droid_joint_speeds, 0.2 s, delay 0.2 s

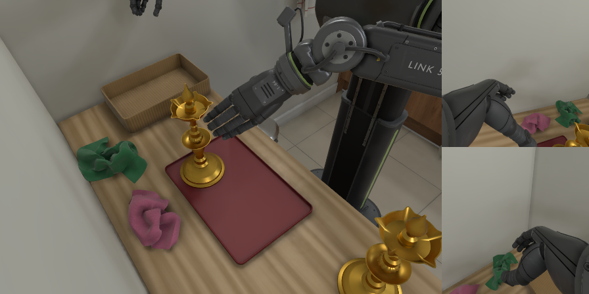R joints 140 84 -121 123 62 -72 111, 513 -361 1320, 53 37 -76, 57 -82 0, 46, tips 12 10 104, 18 69 105, 4 69 105, -11 69 102, -23 71 92. L joints 107 49 -92 106 80 -50 84, 573 80 1320, 6 -64 -77, -100 -9 0, 81, tips 13 10 103, 18 -89 104, 3 -90 105, -11 -90 102, -24 -88 86. Torso joints 881. Base. Camera 815 431 1696, -34 -57 -75, -80 59 -8

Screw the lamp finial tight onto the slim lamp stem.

[0.00, 0.00, 0.00, 0.00, 0.00, 0.00, 0.00, 0.43, 0.000, 0.000, 0.000, 0.000, 0.000, 0.000, 0.000, 0.000, 0.000, 0.000, 0.000, 0.000, 0.000, 0.000, 0.000, 0.00, 0.00, 0.00, 0.00, 0.00, 0.00, 0.00, 0.00, 0.000, 0.000, 0.000, 0.000, 0.000, 0.000, 0.000, 0.000, 0.000, 0.000, 0.000, 0.000, 0.000, 0.000, 0.000, 0.000, 0.000, 0.000, 0.00]
